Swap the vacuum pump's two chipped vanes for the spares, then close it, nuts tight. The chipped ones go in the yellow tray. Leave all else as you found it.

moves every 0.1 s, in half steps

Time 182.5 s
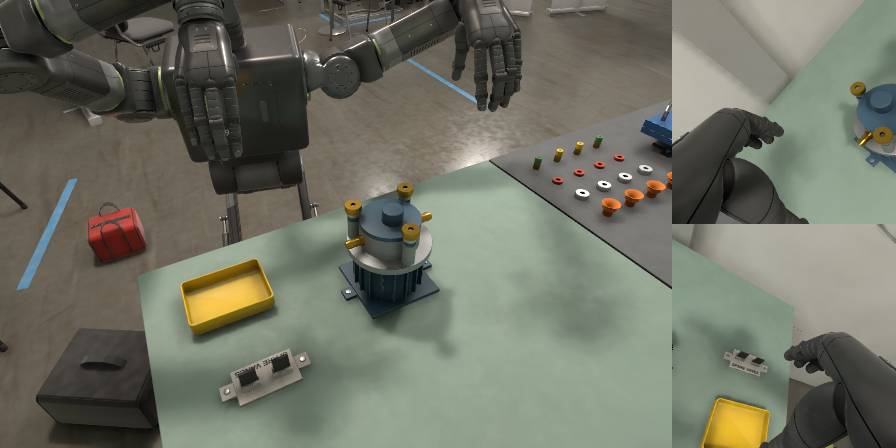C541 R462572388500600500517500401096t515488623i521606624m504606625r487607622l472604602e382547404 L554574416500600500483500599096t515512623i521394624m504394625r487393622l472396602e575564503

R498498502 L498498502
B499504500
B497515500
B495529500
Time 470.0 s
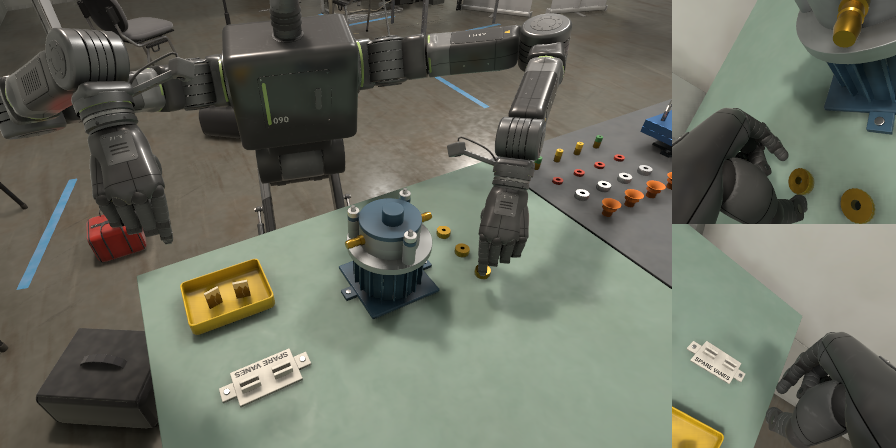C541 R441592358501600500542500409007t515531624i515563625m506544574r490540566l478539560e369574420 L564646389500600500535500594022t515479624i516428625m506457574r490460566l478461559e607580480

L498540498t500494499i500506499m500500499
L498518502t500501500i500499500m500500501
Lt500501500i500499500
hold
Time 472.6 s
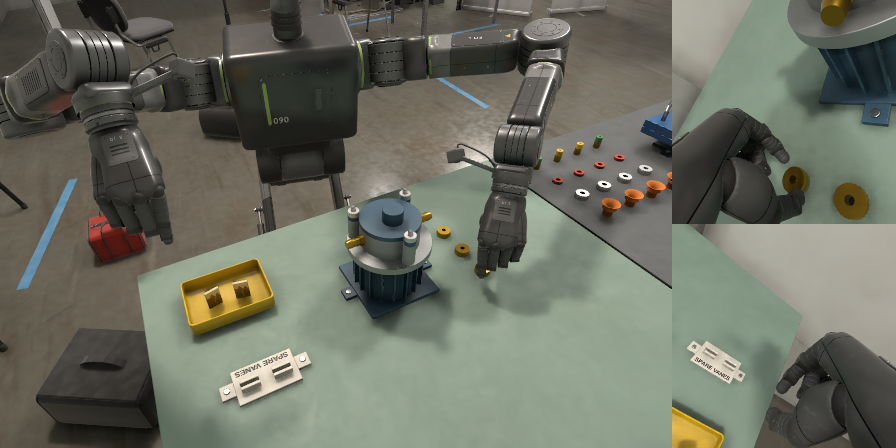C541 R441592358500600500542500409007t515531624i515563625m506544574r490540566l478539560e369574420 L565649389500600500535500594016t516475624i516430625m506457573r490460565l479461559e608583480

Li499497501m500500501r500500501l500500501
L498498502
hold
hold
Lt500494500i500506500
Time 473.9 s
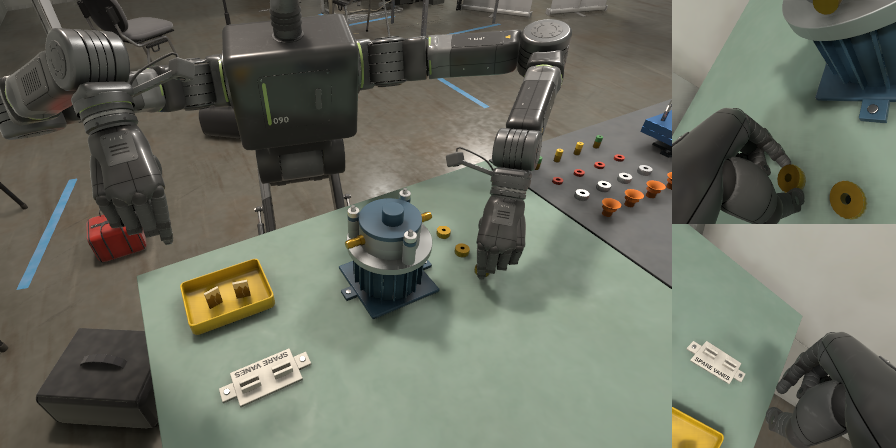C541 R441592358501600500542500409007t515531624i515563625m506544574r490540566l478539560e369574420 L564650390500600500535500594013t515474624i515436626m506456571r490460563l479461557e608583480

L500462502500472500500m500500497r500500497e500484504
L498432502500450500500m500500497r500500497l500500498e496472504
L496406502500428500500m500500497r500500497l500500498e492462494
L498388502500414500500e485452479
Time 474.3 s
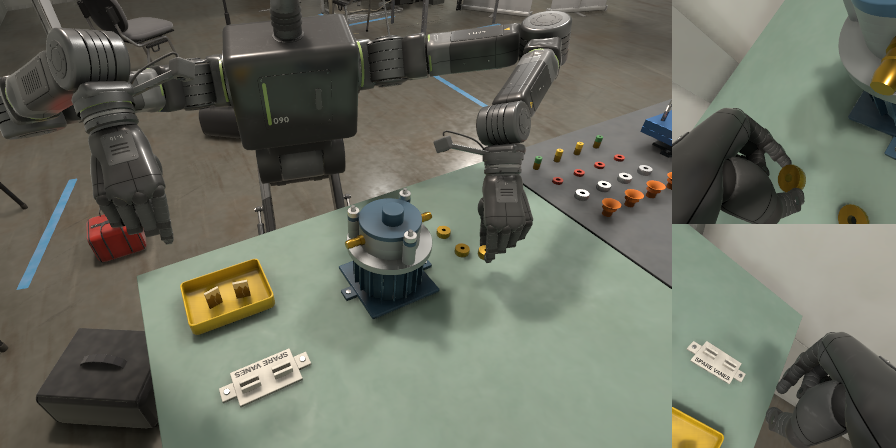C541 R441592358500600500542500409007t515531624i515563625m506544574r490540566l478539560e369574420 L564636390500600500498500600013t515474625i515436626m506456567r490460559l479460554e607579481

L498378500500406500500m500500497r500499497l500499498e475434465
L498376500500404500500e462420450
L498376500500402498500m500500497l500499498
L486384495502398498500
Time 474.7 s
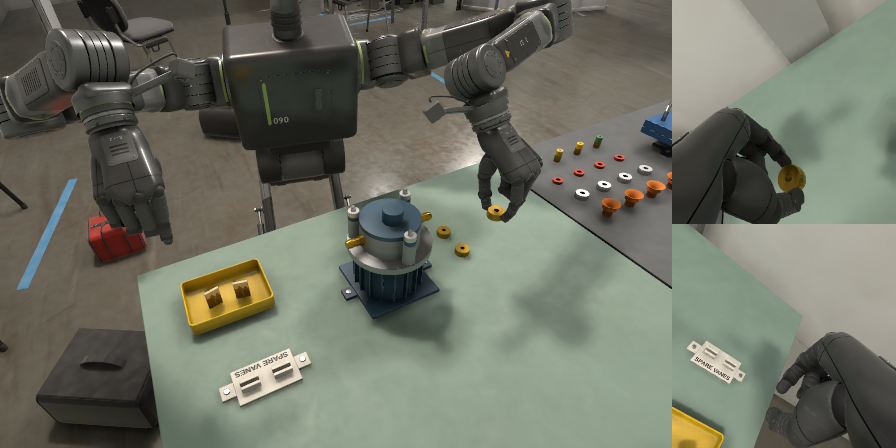C541 R441592358500600500542500409007t515531624i515563625m506544574r490540566l478539560e369574420 L565613389500600499437501578013t515474625i515436626m507456564r490459557l478459552e601565473

L464396489502390500500m500499498r500499499l500499499e404406402
L435422475502386500500e376414383
L407454464502390498500e347424378
L390484456504396498500t502487497r499498499e324440385
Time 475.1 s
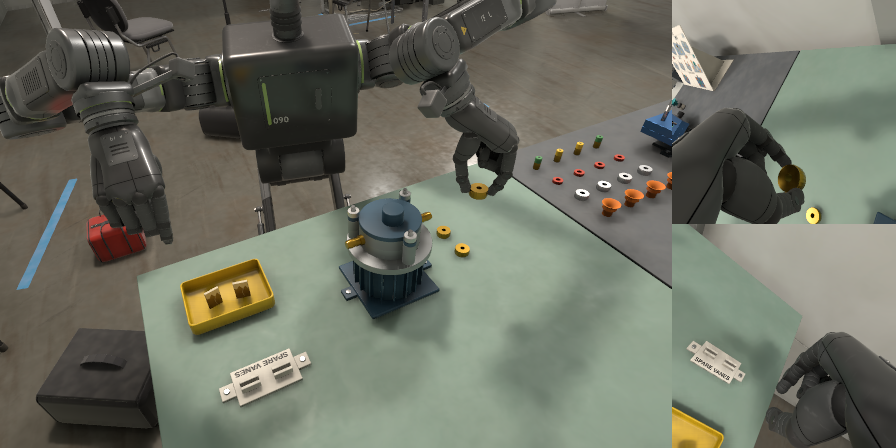C541 R441592358500600500542500409007t515531624i515563625m506544574r490540566l478539560e369574420 L551600384500600499401500514013t515474625i515436626m507455563r490458556l478458551e579548453

L388494454502400500500e324472395
L396494458500410500500e343508408
L413502467500422500500e361522431
L429504471500434500500e356514454
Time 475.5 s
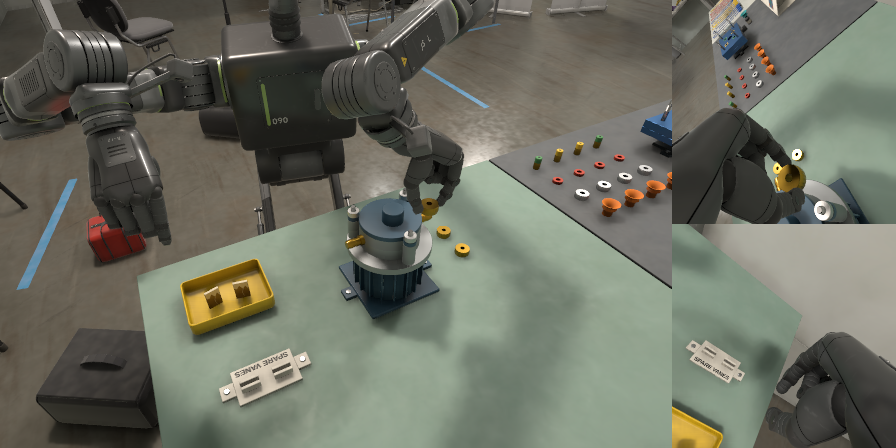C541 R440592357501600500542500409007t515531624i515563625m506544574r490540566l478539560e369574420 L532600376500600501410501456013t515474625i515436626m507455563r490457556l478458551e547547435

L449512478498452500500e387514470
L468522489498476500500e447524478
L490526498498492502500
hold
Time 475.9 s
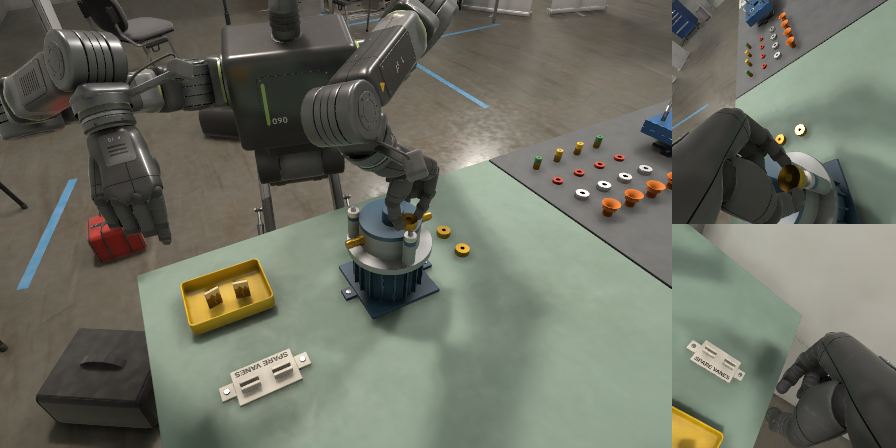C541 R441592358501600500542500409007t515531624i515563625m506544574r490540566l478539560e369574420 L526605373500600500419500442013t515474625i515436626m507455563r490457556l478458551e533550431

L504502502
L502498504500500500500
hold
hold
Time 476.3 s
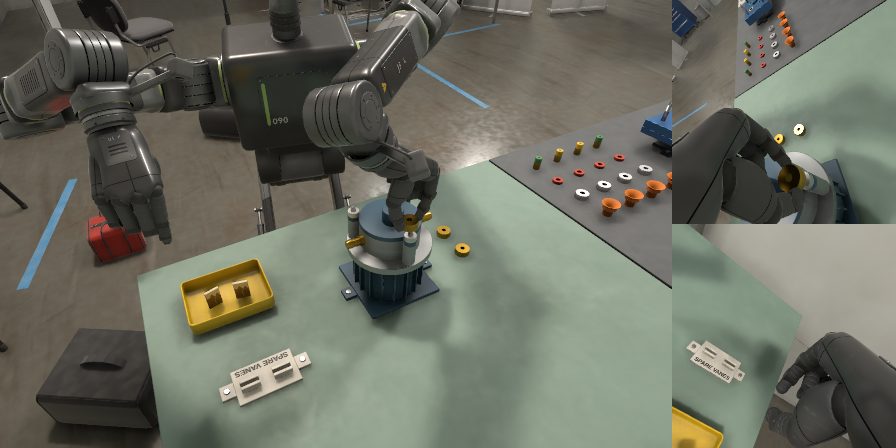C541 R440592358501600500542500409007t515531624i515563625m506544574r490540566l478539560e369574420 L526605373500600500419500442013t515474625i515436626m507455563r490457556l478458551e534550431

hold
hold
L504498504
L504500504
hold
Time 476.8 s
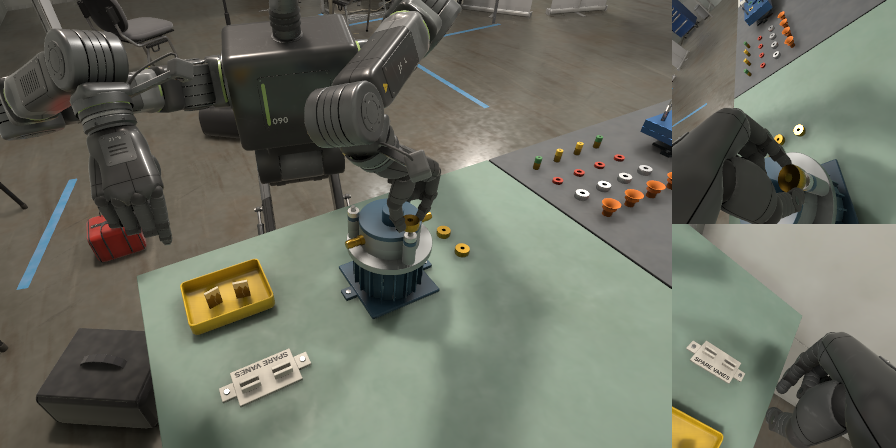C541 R441592358501600500542500409007t515531624i515563625m506544574r490540566l478539560e369574420 L526605373500600500419500442013t515474625i515436626m507455563r490457556l478458551e534550431

hold
hold
L504504504
L506508506
hold
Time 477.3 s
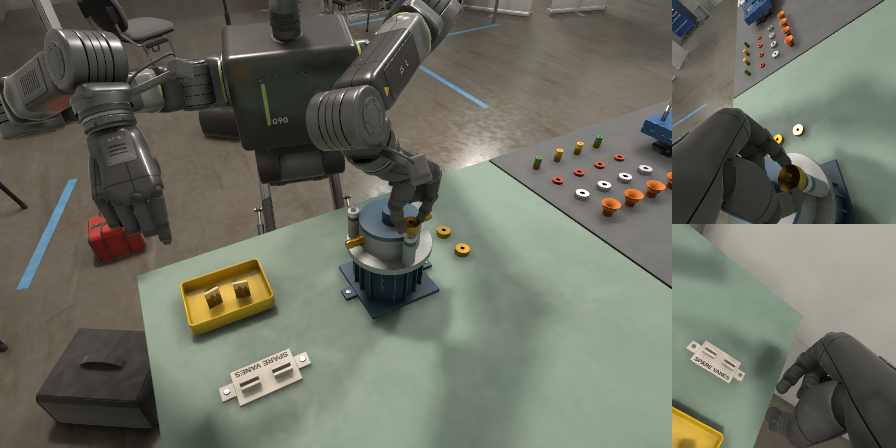C541 R441592358501600500542500409007t515531624i515563625m506544574r490540566l478539560e369574420 L527606374500600500419500442013t515474625i515436626m507455563r490457556l478458551e535550431

L502502504
L500498502
hold
hold
L502500502
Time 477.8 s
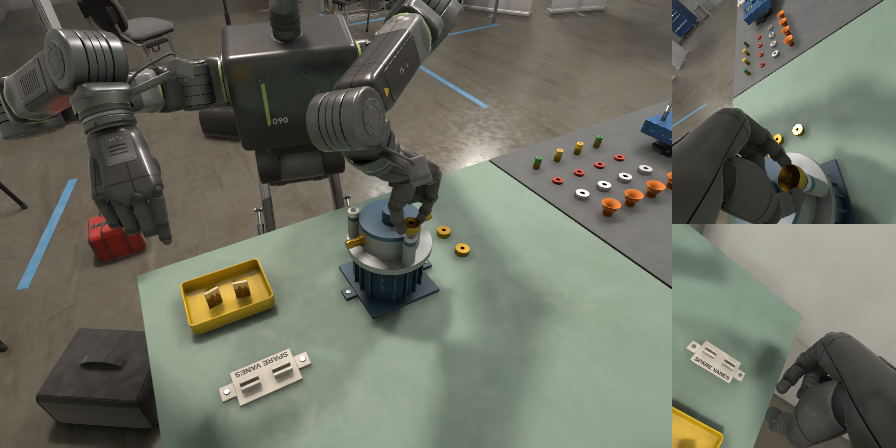C541 R441592358501600500542500409007t515531624i515563625m506544574r490540566l478539560e369574420 L526606374500600500419500442013t515474625i515436626m507455563r490457556l478458551e535550431

L502504502
L502508502
L502508502
L502506502
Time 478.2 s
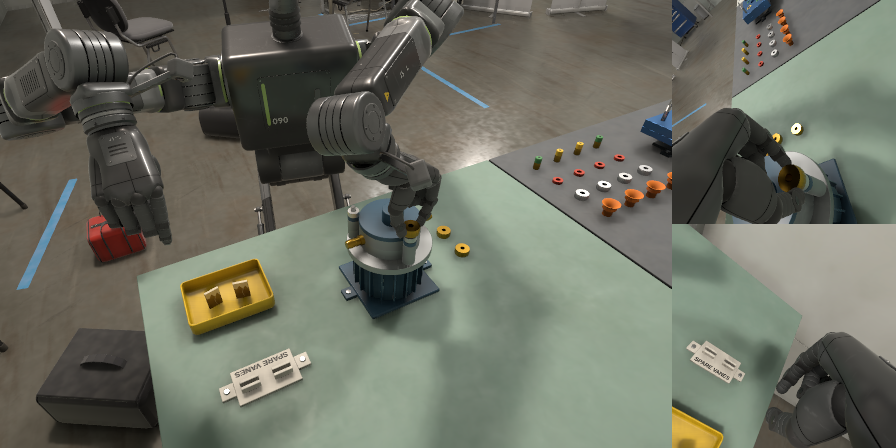C541 R441592358501600500542500409007t515531624i515563625m506544574r490540566l478539560e369574420 L526608373500600500419500442013t515474625i515436626m507455563r490457556l478458551e535550430

hold
hold
L502500502500508500500
L502500502500522500500
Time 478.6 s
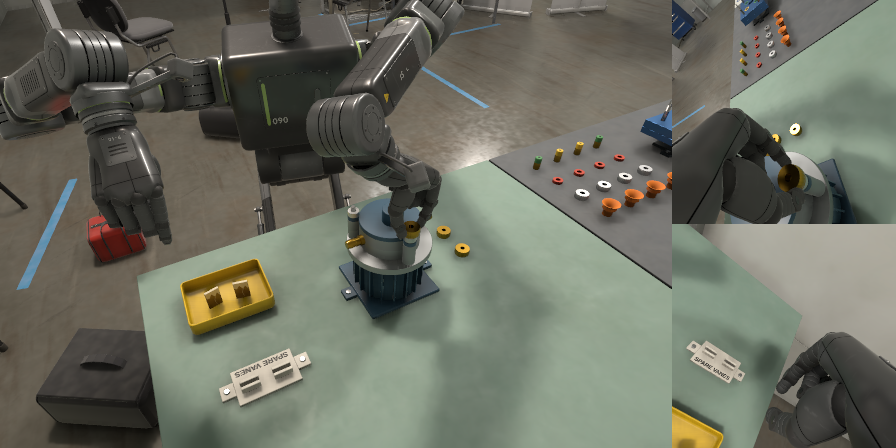C541 R441592358501600500542500409007t515531624i515563625m506544574r490540566l478539560e369574420 L526608373500600500417500444013t516474625i515436626m507455563r490457556l478458551e535550430

L504500502500556500500
L504500500500592500500e553468530
L504500500500614500500e581472535
L502500500500620500500
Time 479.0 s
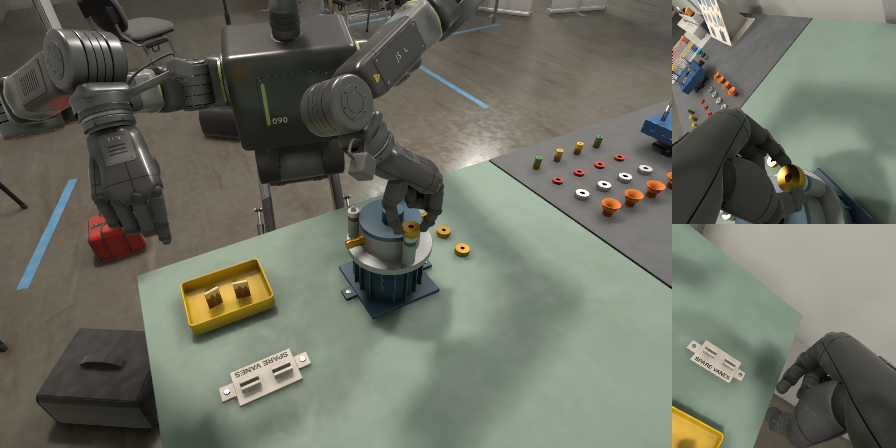C541 R440592358501600500542500409007t515531624i515563625m506544574r490540566l478539560e369574420 L527608373500600500400500502013t516474625i515436626m507455563r490457556l478458551e545545436

L502500500500618500500
L502500500500620500500
L500500498500620500500
L500500500500620500500
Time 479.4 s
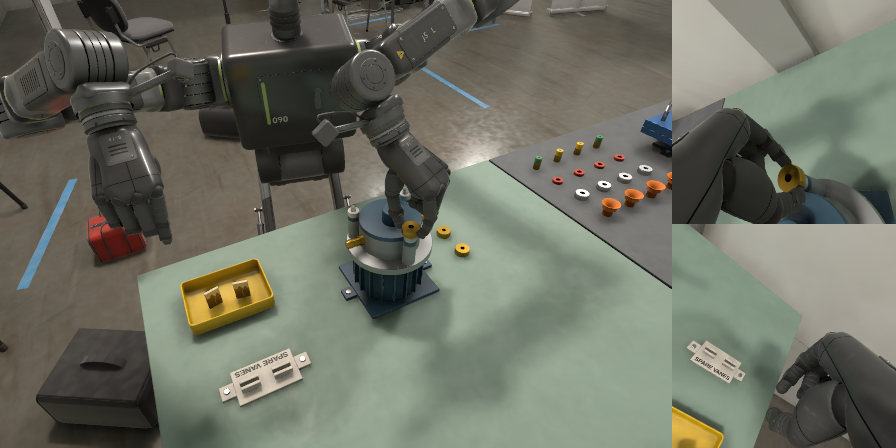C541 R441592358501600500542500409007t515531624i515563625m506544574r490540566l478539560e369574420 L526608373501600500432500574013t516474625i515436626m507455563r490457556l478458551e563544444

L500500500498620502500e602536548
L500500500498618502500
L500500500498612502500
L500500500500608500500e565560523
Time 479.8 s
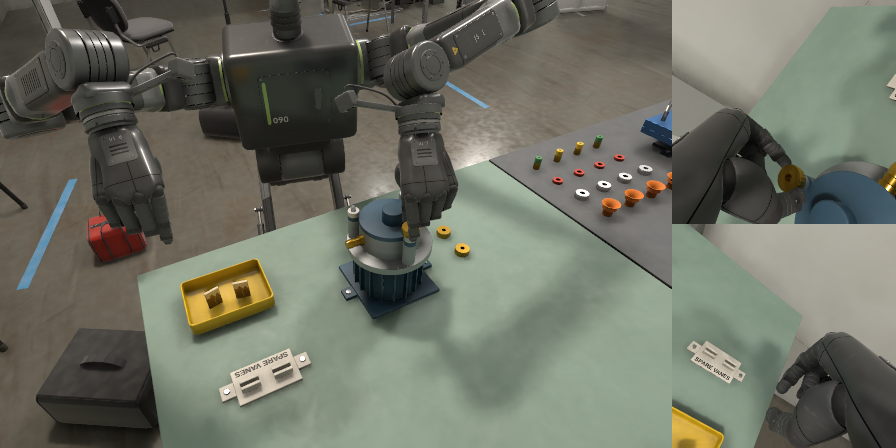C541 R441592358501600500542500409007t515531624i515563625m506544574r490540566l478539560e369574420 L526608373500600500504500600013t516474625i515436626m507455563r490457556l478458551e582552452

L498500500500604500500
L498500502500602502500e540582494
L498500502500600502500t499487497i502511497
L500500502500604502500e508602458
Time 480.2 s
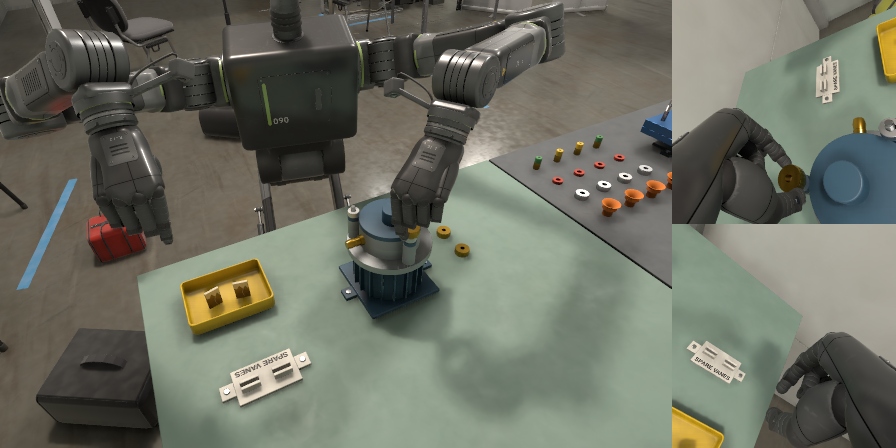C541 R441592358501600500542500409007t515531624i515563625m506544574r490540566l478539560e369574420 L526608373501600500567499574013t516474625i515436626m507455563r490457556l478458551e590566452

L500500502500608500500
L500500502502610502500
L498500504502616500500e439526434
L498500504502620502500
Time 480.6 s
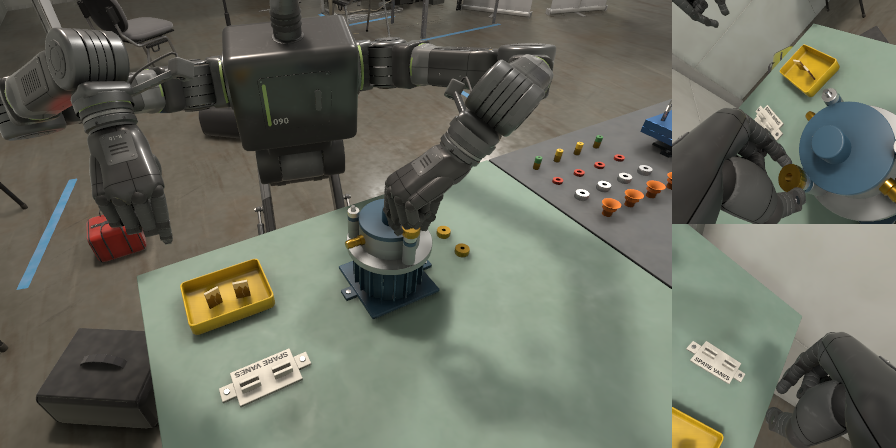C541 R441592358501600500542500409007t515531624i515563625m506544574r490540566l478539560e369574420 L526608373501600499600499508013t516474625i516436626m507455563r490457556l478458551e584578441

L498500504500610502500
L498500504502570502500
L498500504502530500500
hold
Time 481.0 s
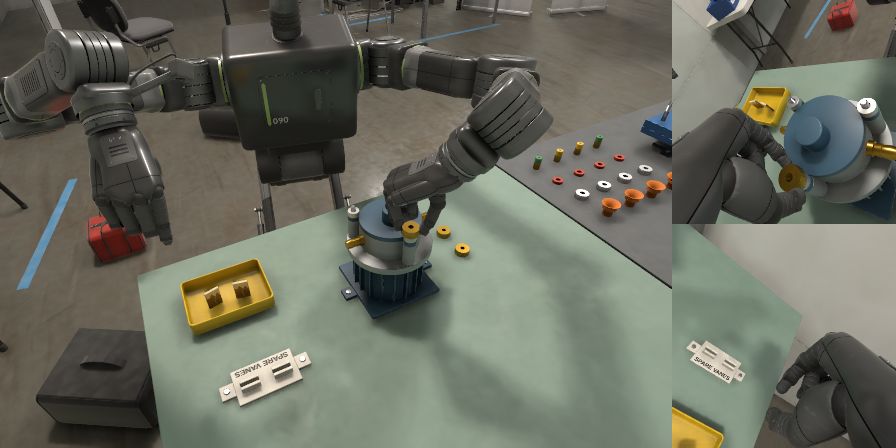C541 R441592358501600500542500409007t515531624i515563625m506544574r490540566l478539560e369574420 L526609373500600499595500468013t516474625i516436626m507455563r490457556l478458551e572579432

hold
L500500502
L502500500500492500500t500494499i501505499
L504498500500480500500t501500500i500499500
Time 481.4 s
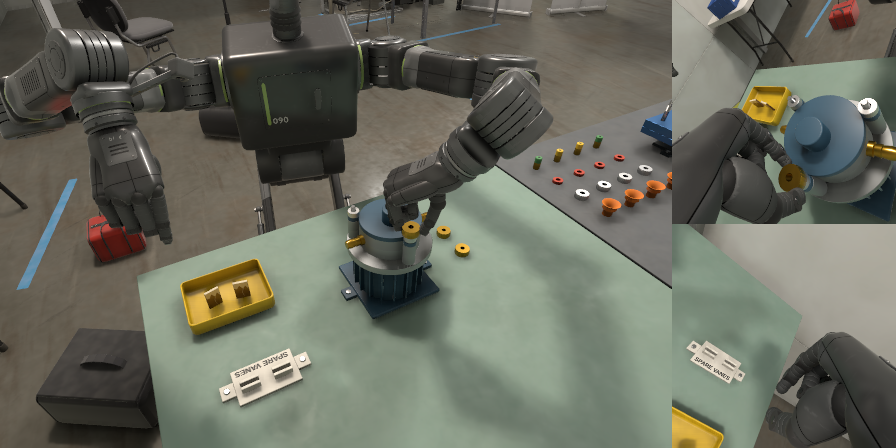C541 R441592358501600500542500409007t515531624i515563625m506544574r490540566l478539560e369574420 L526609373500600499596500470014t516474625i516435626m507455563r490457556l478458551e572579432

L504498500500444500500t500501500e549496536
L504500502500408500500t500502500i500499500
L504498504500386500500t500503500i500499500e581484573
L502496504500382502500t500504500i500498500
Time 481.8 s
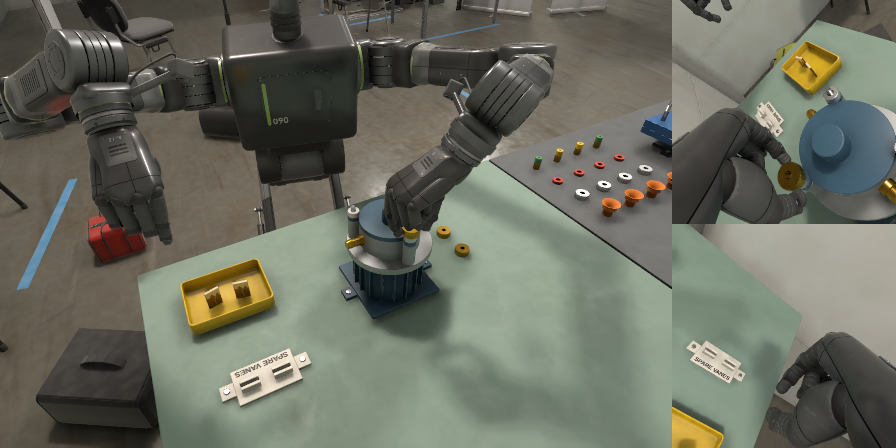C541 R441592358501600500542500409007t515531624i515563625m506544574r490540566l478539560e369574420 L526609373501600500598499521017t516476625i516433626m507455563r490457556l478458551e584578442

L500496504498388502500i500494499m500501505r500501502l500500502e546460562
Re502498498 L500496502498394502500t499501500i499494499m500501506r500502506l501502505e528444553
L500496502498400502500i499497499m500500506r500502504l501503505
L500498502500402502500t499499500i499501500m500500506r500502506l501502505
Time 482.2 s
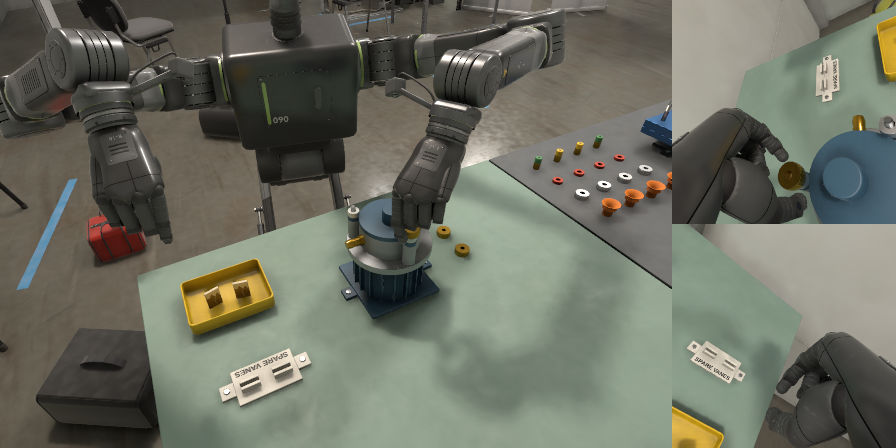C541 R441592358501600500542500409007t515531624i515563625m506544574r490540566l478539560e369574420 L526609373500600500553500585022t515479625i515427625m507456569r490459561l478461556e591568452

L498498502500400502500i500502500m500500505r500501505l500500503e478440507
L498498502500396500500m500500502l500500502
L500496502498392500500m500500502r500500502l500500502
L498496502498386500500
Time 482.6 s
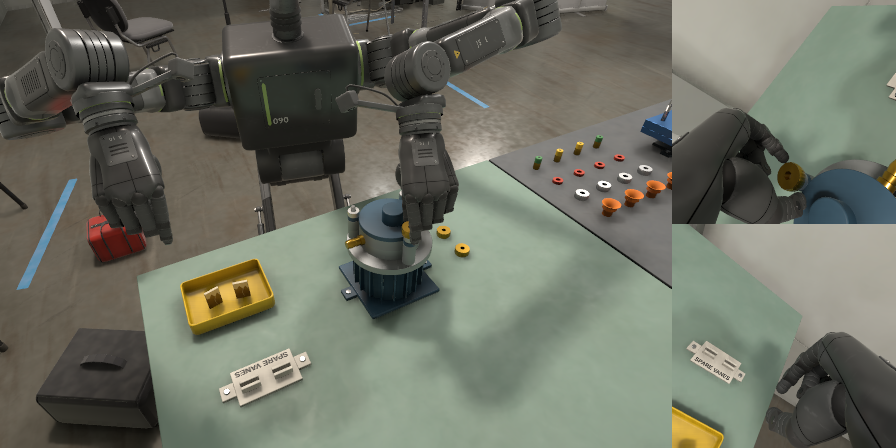C541 R441592358501600500542500409007t515531624i515563625m506544574r490540566l478539560e369574420 L526609373500600500485500599021t515478625i515428625m507457573r490460565l478461559e584557451

L500496502500382500500l501500501e412452451
L500498502502380500500
L500498502502380500500e392466446
L498500502502382500500e390478448
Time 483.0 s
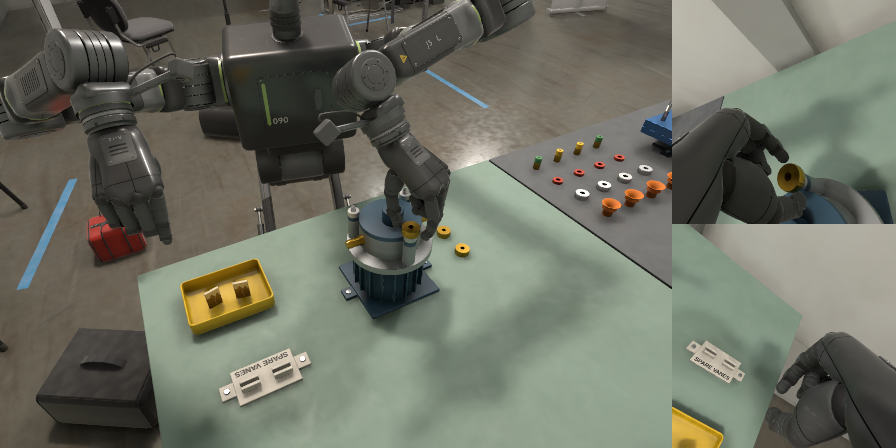C541 R441592358501600500542500409007t515531624i515563625m506544574r490540566l478539560e369574420 L526609373499600499418500557021t515478625i515428625m507457574r490460566l479461560e567549442

L500498502500382498500
L500498504502382500500
L500500504502382500500e416532451
L500500504502384500500e422536457
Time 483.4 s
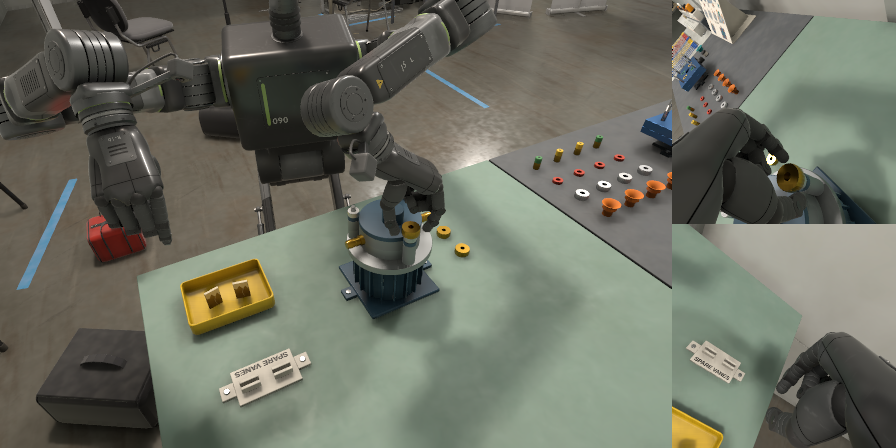C541 R441592358501600500542500409007t515531624i515563625m506544574r490540566l478539560e369574420 L526609373500600500402500481021t515478625i515428625m507457574r490460566l479461560e549551433

L500500504502392500500e415520471
L500498504500426500500e433506485
L500494502498466500500
hold
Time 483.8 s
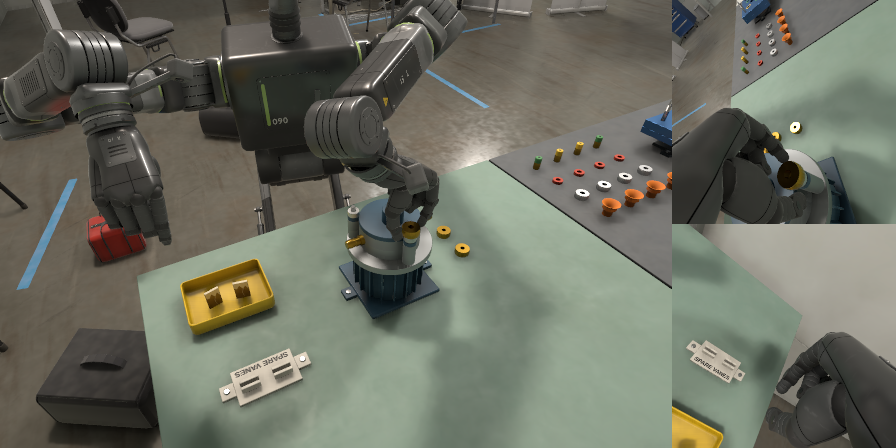C541 R440592358501600500542500409007t515531624i515563625m506544574r490540566l478539560e369574420 L526608373500600500419500441021t515478625i515428625m507457574r490460566l479461560e537553429

hold
L504500502
hold
Lt500497500i500502500
L502498504500502500500t500492500i500507500
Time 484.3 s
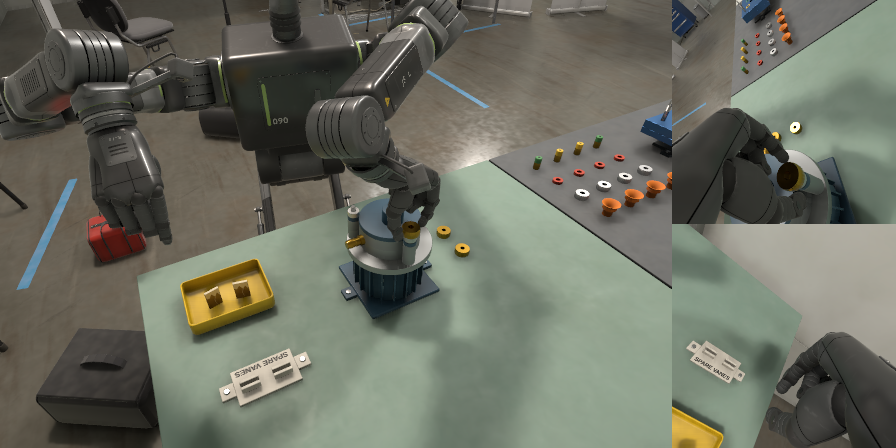C541 R441592358501600500542500409007t515531624i515563625m506544574r490540566l478539560e369574420 L526609373500600500419500442020t515478625i515429625m507457574r490460566l479461560e537553429

L502498504500506500500t500491500i500510500
L502498502500510500500t500494499i500505499m500500499l500500499
L500498502500514500500t500491497i501508497m500500497r500500497l500500497
L502498502500544500500t501489496i502511496
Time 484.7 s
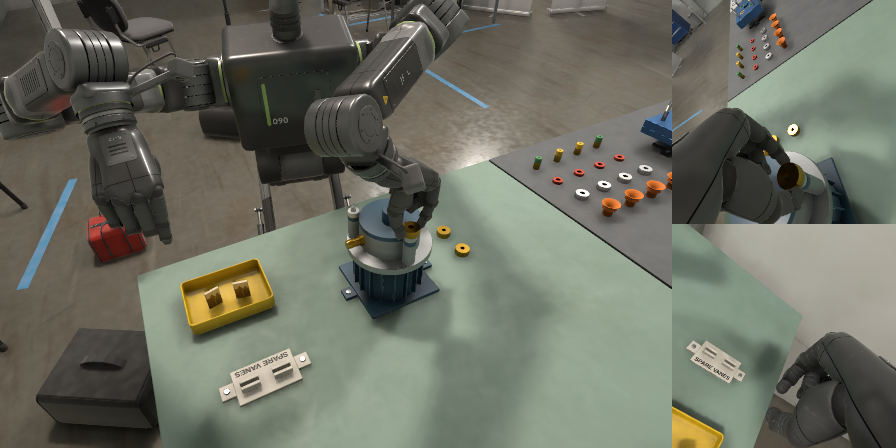C541 R441592358501600500542500409007t515531624i515563625m506544574r490540566l478539560e369574420 L526609373500600500416500447013t515472625i515432625m507456573r490460565l479461558e537552430

L502498502500582500500i502511497m500500497r500500497l501500497e533456533
L502496504500610500500t500489497i502512497m500500497r500500497l501499498
L502498504500616500500t500490498i502510498m500500497l501499498e580470543
L502498504500620500500t500489497i502511497m500500497r500500497l500500498
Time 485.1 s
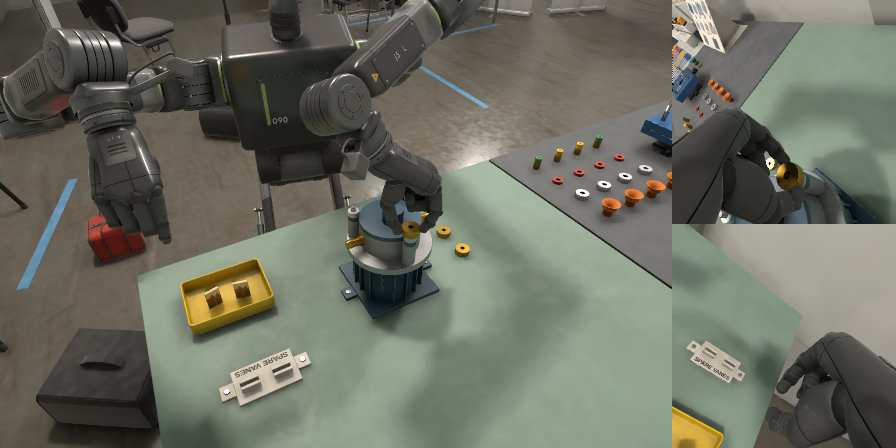C541 R440592358501600500542500409007t515531624i515563625m506544574r490540566l478539560e369574420 L526609373500600500400500508012t516472624i515433625m507456569r490460561l479460555e547544437

L502496502498620500500t499489497m500500497l500500498
L502496502498618500500m500500497r500499497l500500498
L502496502500616502500m500500497l500499498e602516550
L502498502500618502500
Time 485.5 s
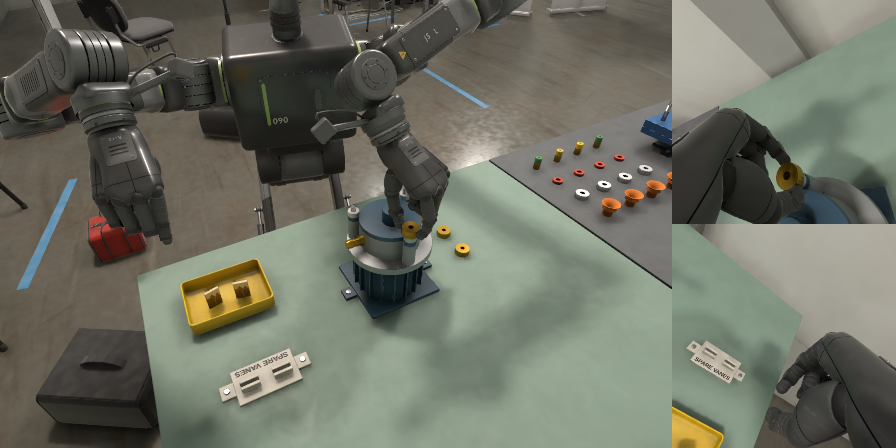C541 R441592358501600500542500409007t515531624i515563625m506544574r490540566l478539560e369574420 L526609373500600500437500578012t516472624i516434625m507456565r490459558l478460552e568545446

L502498502500618502500m500499498r500499498l500499499
L504498502498612500500e587556539
L504498502500606500500
L502496500500602502500r500498499l500499499
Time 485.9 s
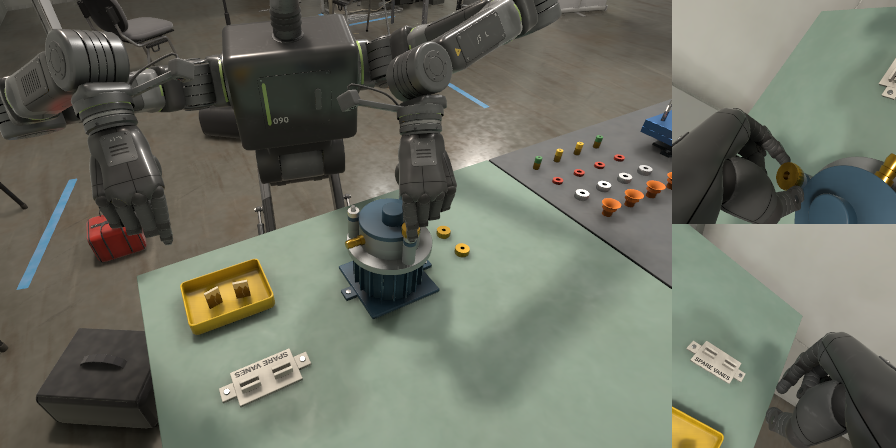C541 R441592358501600500542500409007t515531624i515563625m506544574r490540566l478539560e369574420 L526609373501600500501500600013t516472624i516433625m507455563r490458556l478459551e584554454

L502496500500598502500e544576500
L502496500500596502500e531598477
L502498500500596502500
L502498500502602502500
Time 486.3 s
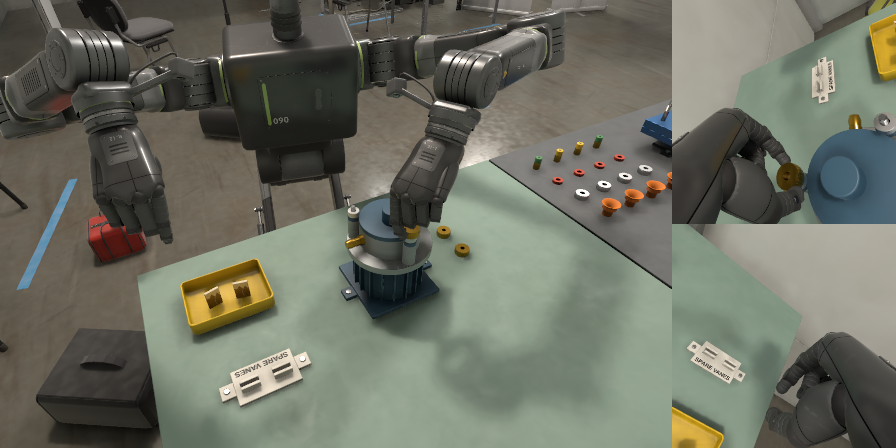C541 R441592358501600500542500409007t515531624i515563625m506544574r490540566l478539560e369574420 L526609373501600500569500573013t516472624i516434625m507455563r490457555l478458551e591571451

L502498500502608502500
L500498500502614502500
L500498500502616502500
L500498500502618500500e405510422
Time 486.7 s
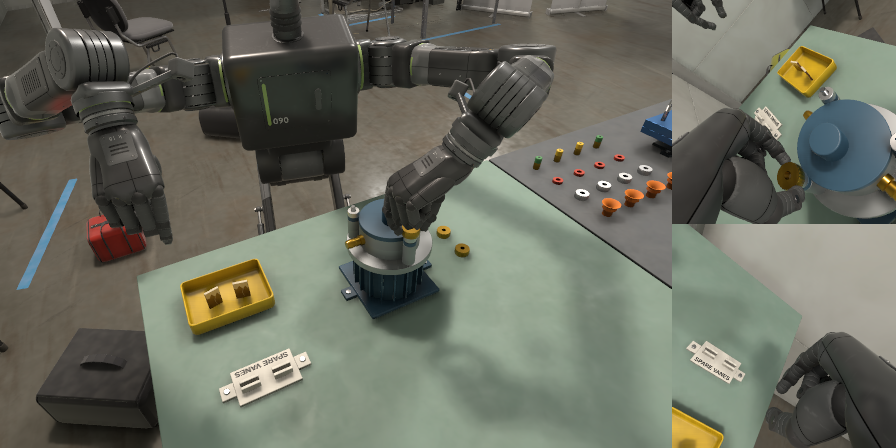C541 R441592358501600500542500409007t515531624i515563625m506544574r490540566l478539560e369574420 L526609373500600499600500506013t517472624i516434625m507455563r490457555l478458551e582579439

L500498502502588500500
L498498504502544500500
L500498504
hold
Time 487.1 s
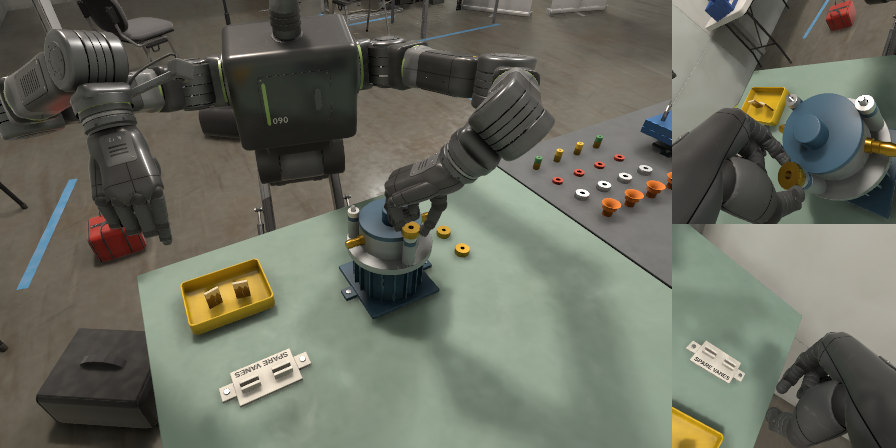C541 R441592357501600500542500409007t515531624i515563625m506544574r490540566l478539560e369574420 L526609373500600499594500467012t517472624i516434625m507455563r490457555l478458551e572579432

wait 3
L498496504
hold
hold
L498496502500492500500t499490498i501509498
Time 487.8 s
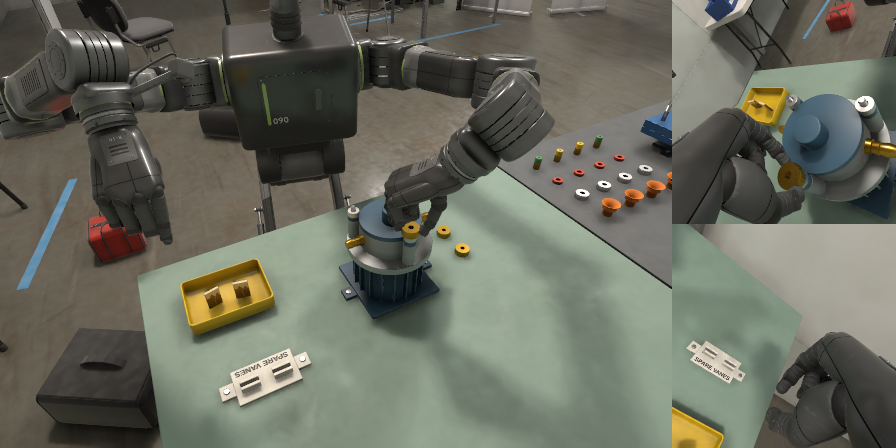C541 R441592358501600500542500409007t515531624i515563625m506544574r490540566l478539560e369574420 L526609373500600500594500467013t516472624i516434625m507455563r490457555l478458551e572579432

L498496502500478500500t499495499i500504499
L498498502500442500500t500499500i500499500
L500498502498408500500t500500499i500498500e574494557
L502498504498388500500t501500499i500498500
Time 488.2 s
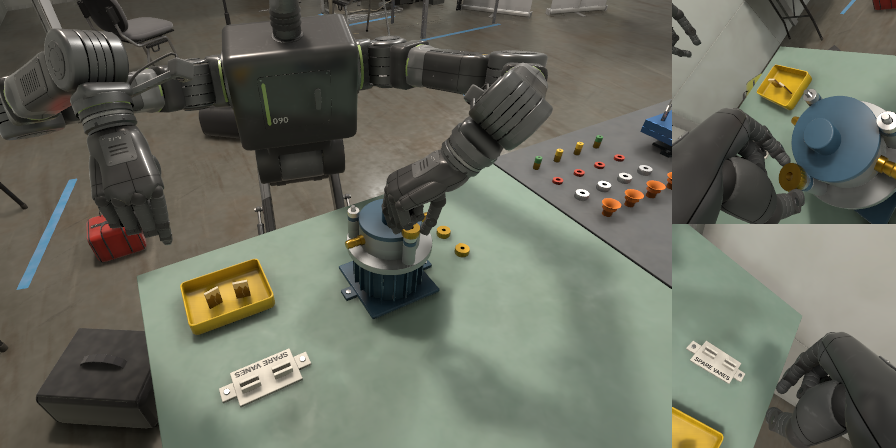C541 R441592358501600500542500409007t515531624i515563625m506544574r490540566l478539560e369574420 L526609373501600500600499502016t515475624i516433625m507455563r490457555l478458551e580579438

L500496506498384502500t501501500i500497500e567472573
L500496504498388504500t501501500i500499500e548458564
L498496502498394502500
L500500502500400502500t500501500m500501503r500501502l500501501e507446532
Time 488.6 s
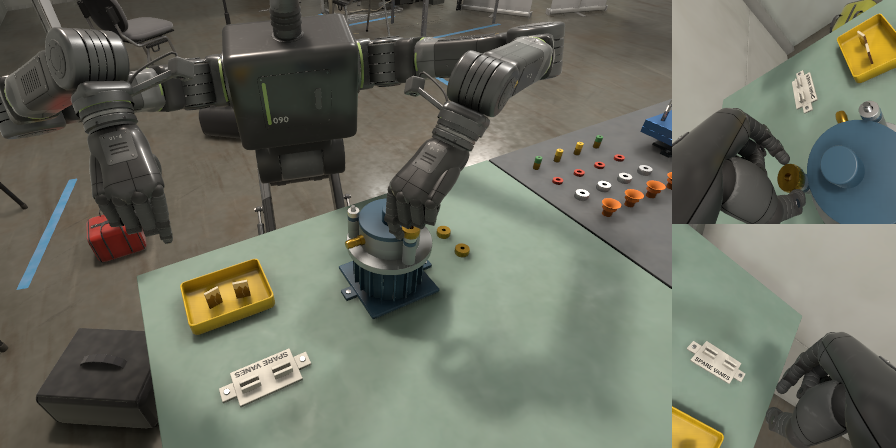C541 R441592358501600500542500409007t515531624i515563625m506544574r490540566l478539560e369574420 L526609373501600500572500570017t516476624i516431625m507455563r490457555l478458551e590571450

L500498500500402502500t500502500i500499500m500500506r500504504l501503503
L500498502500400502500t499502500i499498500m500500506r500502506l501503504
L498496502500396500500m499500506r500501504l501501505e460438490
L498496502500394500500m499501505l500500503
